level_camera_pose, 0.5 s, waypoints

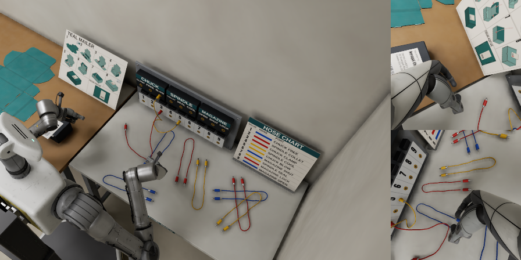R -73 1584 827, -33 54 77, 68 71 -20, 12, tips 16 31 122, 18 71 124, 7 47 80, -11 44 71. L -451 1584 1062, 84 54 5, 49 -71 -51, 11, tips 17 -31 122, 18 -70 123, 7 -47 80, -11 -43 71. Base. Camera 1715, 7 84 54, 100 -8 0
R482896457467554577568571480012t500500500i500500500m500500500r500500500 L387896516584554505549429449011t500500500i500500500m500500500r500500500 B500500500

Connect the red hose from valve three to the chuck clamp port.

R455903489483573566595530492012m500500499 Lr500500499
